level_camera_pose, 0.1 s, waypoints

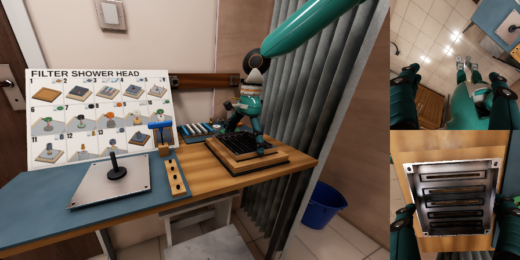R 160 206 424, -4 100 -2, -32 0 95, 126, tips 0 -82 141, 12 80 143, -12 80 143. L -298 -138 -91, 0 100 0, 62 0 78, 126, tips 0 75 145, 12 -74 147, -12 -74 147. Base. Head -52 22. Camera 251, 0 37 93, 100 0 0
R540551356496600498468500595126t500500500i500500500m500500500 L426466227500600500562500578126t500500500i500500500m500500500 B500500500 E500500

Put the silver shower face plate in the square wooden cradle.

R540550354497600498468500595126t500515506i500488505m500488505 E504500
